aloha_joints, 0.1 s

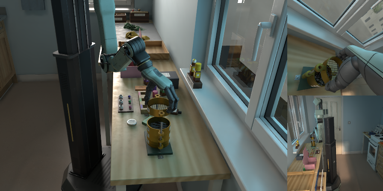R joints 42 6 120 17 -93 -35, 486 -269 204, -1 -13 -99, 100 -5 0, 96, tips 20 1 149, 27 116 150, 5 117 150, -16 111 145. Torso joints 795. Base. Camera 781 -1181 770, -33 81 -48, 92 38 2
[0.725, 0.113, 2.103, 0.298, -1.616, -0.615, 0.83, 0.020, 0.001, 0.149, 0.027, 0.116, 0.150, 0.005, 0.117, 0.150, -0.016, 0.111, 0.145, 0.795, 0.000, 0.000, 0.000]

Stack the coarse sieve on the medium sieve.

[0.723, 0.112, 2.106, 0.296, -1.615, -0.616, 0.71, 0.019, 0.017, 0.150, 0.027, 0.106, 0.151, 0.005, 0.111, 0.150, -0.016, 0.111, 0.145, 0.795, 0.000, 0.000, 0.000]
